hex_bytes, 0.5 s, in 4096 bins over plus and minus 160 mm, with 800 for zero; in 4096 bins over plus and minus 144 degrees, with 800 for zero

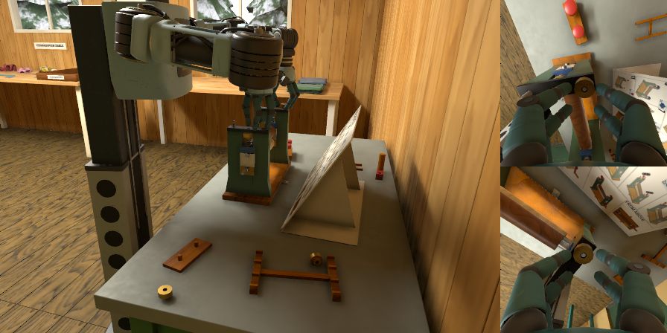R 23 236 962, 0 100 0, 35 0 -94, 34, tips 18 -25 131, 19 25 131, -19 24 131, -19 -24 131. L 116 237 1240, 0 100 0, 89 0 -46, 33, tips 18 25 131, 19 -24 131, -19 -24 131, -19 24 131. Base. Camera 481, 0 36 93, 100 -1 0

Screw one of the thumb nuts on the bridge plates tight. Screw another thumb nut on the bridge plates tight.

87A8CC80B8027FE4AFB408008008008008008008008008008008008008798CE8077FC8024ABB56800800800800800800800800800800800800800800800
